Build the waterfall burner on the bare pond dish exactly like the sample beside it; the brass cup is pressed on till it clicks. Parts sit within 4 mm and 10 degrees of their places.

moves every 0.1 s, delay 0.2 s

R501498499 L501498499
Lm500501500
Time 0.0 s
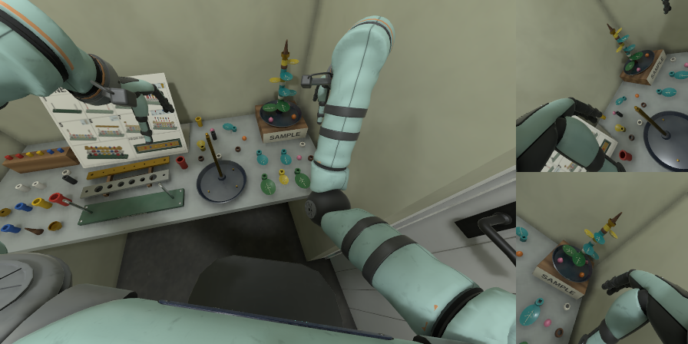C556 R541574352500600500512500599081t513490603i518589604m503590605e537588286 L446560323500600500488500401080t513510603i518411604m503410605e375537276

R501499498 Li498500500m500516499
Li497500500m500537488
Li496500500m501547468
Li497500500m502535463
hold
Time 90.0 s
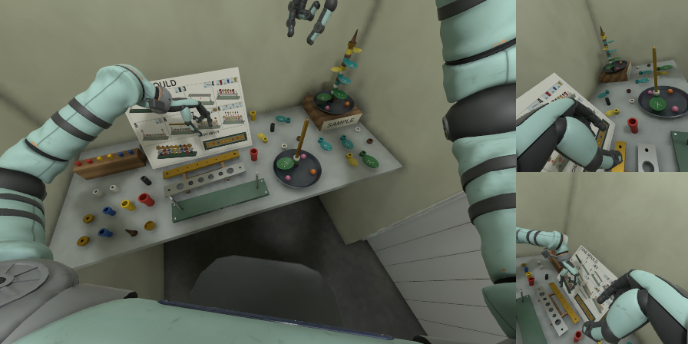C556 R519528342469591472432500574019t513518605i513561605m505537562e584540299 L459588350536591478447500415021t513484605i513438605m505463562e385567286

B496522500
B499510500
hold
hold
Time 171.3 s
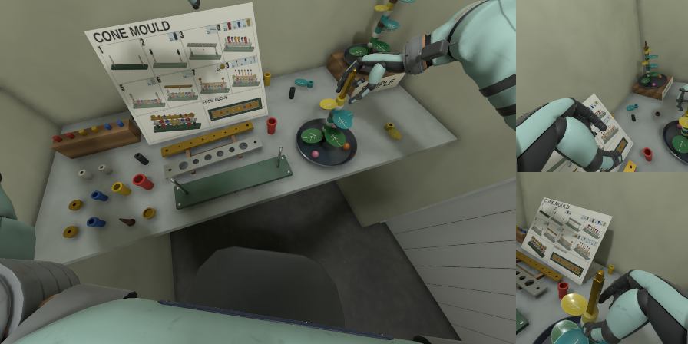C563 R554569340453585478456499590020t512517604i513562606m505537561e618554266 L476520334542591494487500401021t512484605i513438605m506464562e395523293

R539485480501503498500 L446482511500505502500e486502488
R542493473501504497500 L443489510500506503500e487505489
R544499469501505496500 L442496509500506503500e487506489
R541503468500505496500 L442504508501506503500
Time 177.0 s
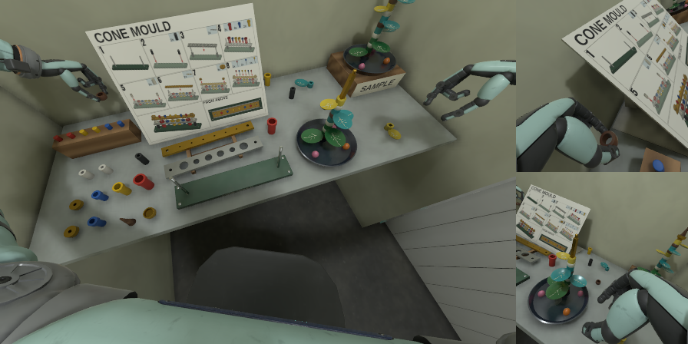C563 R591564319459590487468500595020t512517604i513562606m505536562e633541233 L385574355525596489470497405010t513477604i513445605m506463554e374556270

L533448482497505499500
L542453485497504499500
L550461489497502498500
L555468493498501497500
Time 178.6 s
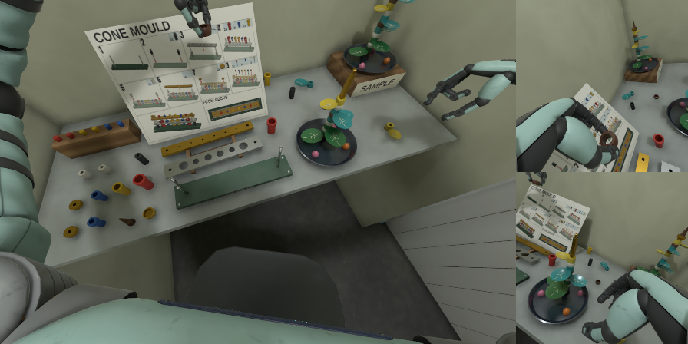C563 R590564319460590487468500595020t512517604i513562606m505536562e632540233 L480539348533593484471493405011t513477604i513445605m506462553e404536302

L564506499503496500500
L563507498503496500500
L563508496503497500500
L563509494503497500500
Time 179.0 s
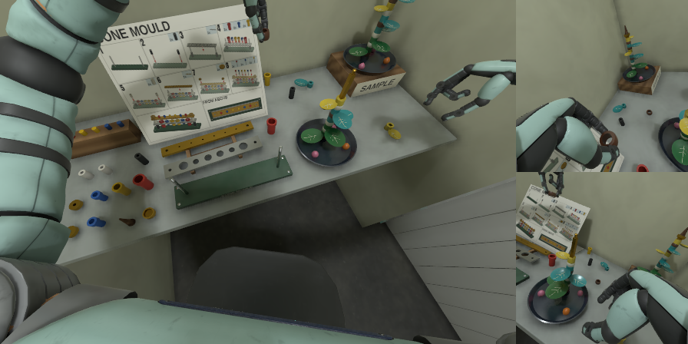C563 R590564319460590487468500595020t512517604i513562606m505536562e632540233 L505542349533594487475495403011t513477604i513445605m506462553e419536308

L561510491503497501500e556501503
L558510488503497501500
L549509488503498501500
L535508488
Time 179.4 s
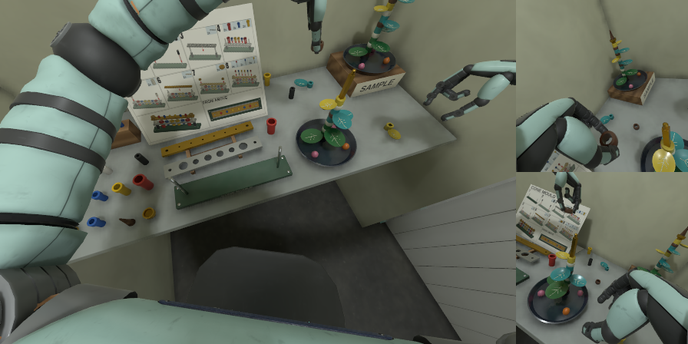C563 R590565319459590487468500595020t512517604i513562606m505536562e632540233 L535548346531595492480498402011t513477604i513445605m506462553e448534311

L520505491
L508501495
hold
L499498499501500500500
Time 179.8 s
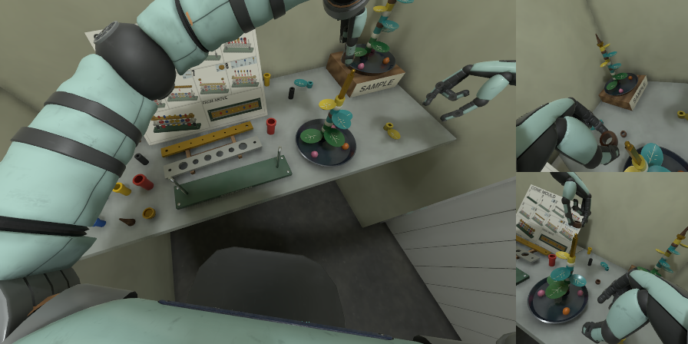C563 R590565319459590487468500595020t512517604i513562606m505536562e632540233 L545551343530595493481499402011t513477604i513445605m506462553e456534310

hold
L503500496
L510504492
L511505491
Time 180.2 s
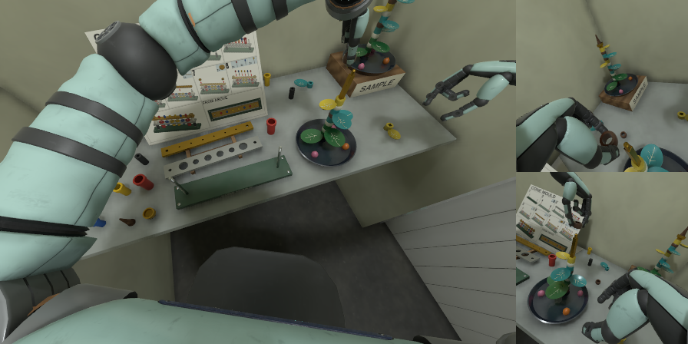C563 R590565319459590487468500595020t512517604i513562606m505536562e632541233 L546551342530595494481500402011t513477604i513445605m506462553e458534310

L506504495
L500504498
L498506499
L498507499
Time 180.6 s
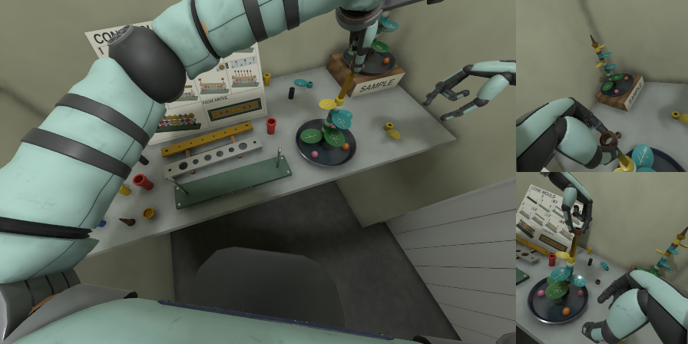C563 R590565319459590487468500595020t512517604i513562606m505536562e632541233 L549553340530595494481500402011t513477604i513445605m506462553e460535309

L499507499
L499505499
hold
L499500499
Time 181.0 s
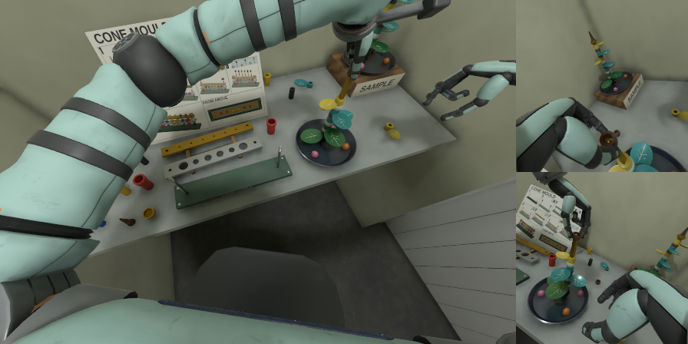C563 R590564319459590487468500595020t512517604i513562606m505536562e632541233 L549557340530595494481500402011t513478604i513446605m506462553e460537310

hold
hold
L499507499
L499516500
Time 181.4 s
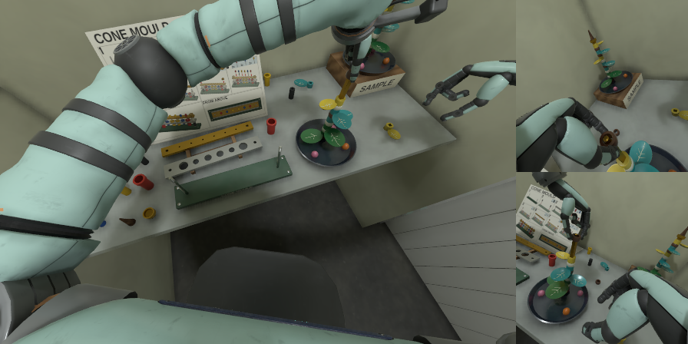C563 R590565319459590487468500595020t512517604i513562606m505536562e632541233 L549558340530595494481500402011t513478604i513446605m506462553e460537310

L499523500
L498525500
L499520499
L499513499
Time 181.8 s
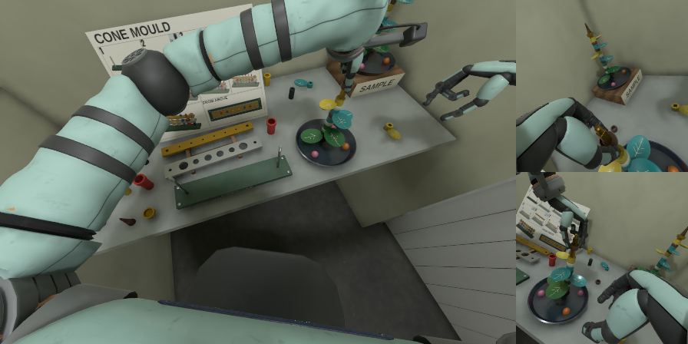C563 R590565319459590487468500595020t512517604i513562606m505536562e632541233 L549567340530595494481500402011t512478604i513446605m506462553e459543310

L499506499
hold
hold
Lt500492498i501506498
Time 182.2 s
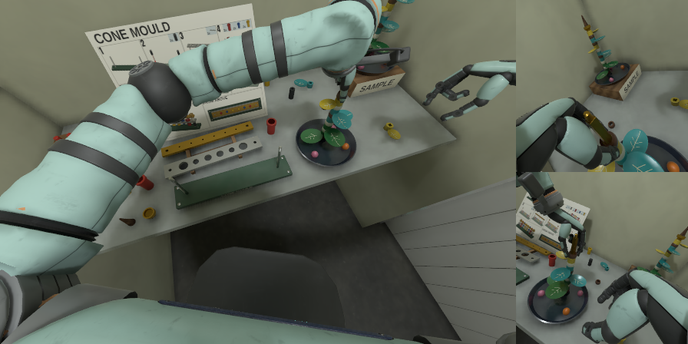C563 R590564319459590487468500595020t512517604i513562606m505536562e632541233 L549571340530595494481500402011t512478604i513446605m506462553e458546310

Lt500497500i500502500
Lt500501500i500499500
Lt500501500i500499500
Lt500502500i500498500
Lt500502500i500498500
Lt500505500i500494500m500500501
Lt501504500m500501505
hold
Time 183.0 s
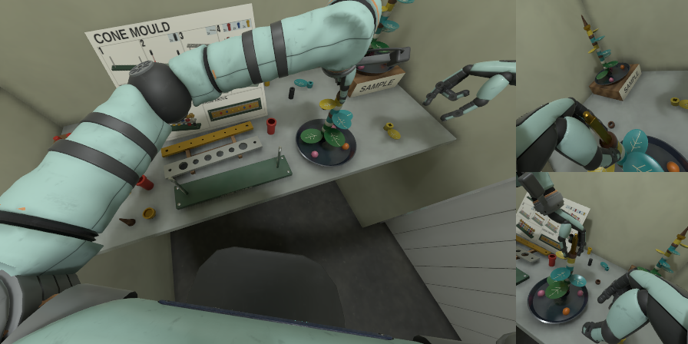C563 R590565319459590487468500595020t512517604i513562606m505536562e632541233 L549571340530595494481500402017t512482605i512442605m506462553e458546310

Li500498500m499500505
L497497499m499500505
L490491499500500499500
L480485499500500498500
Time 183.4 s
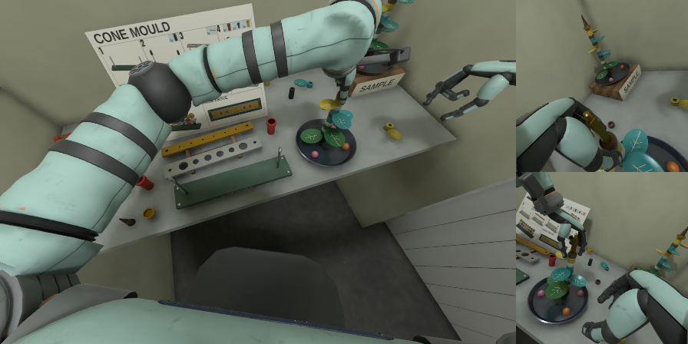C563 R590565319459590487468500595020t512517604i513562606m505536562e632540233 L549571340530595494481500402021t513484605i512438605m505463559e458546310

L465482497499500496500m500500502
L451483496498499495500t500499500
L444486492498496494500
L442490487499494495500
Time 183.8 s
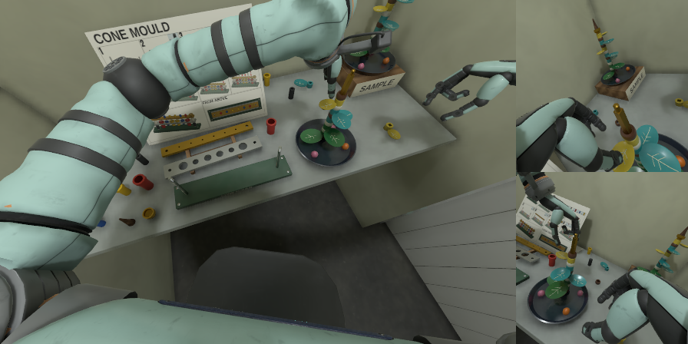C563 R590565319459590487468500595020t512517604i513562606m505536562e632540233 L538565340535594494481500402021t513485605i513437605m505464562e449545312

L445497482499495497500
L452502479499497498500
L463505481
L474505486
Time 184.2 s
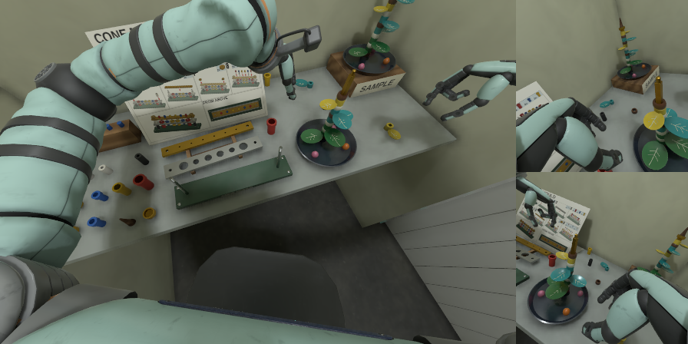C563 R590564319459590487468500595020t512517604i513562606m505536562e632541233 L513563333542590496489501401020t513484605i513437605m505464562e419546309

L486502492
hold
hold
hold
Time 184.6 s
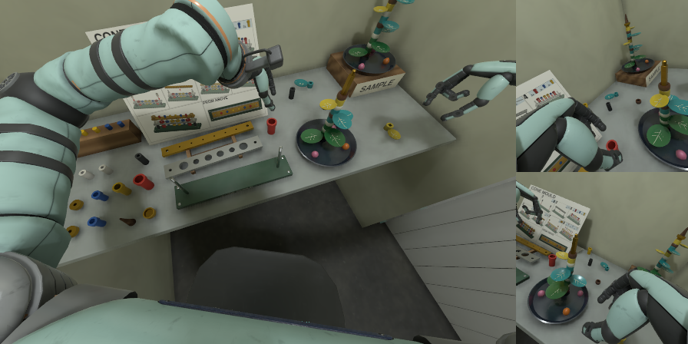C563 R590565319459590487468500595020t512517604i513562606m505536562e632541233 L506564329542591496489500401020t513484605i513437605m505464562e412546306

hold
hold
L498499499
L497499499
hold
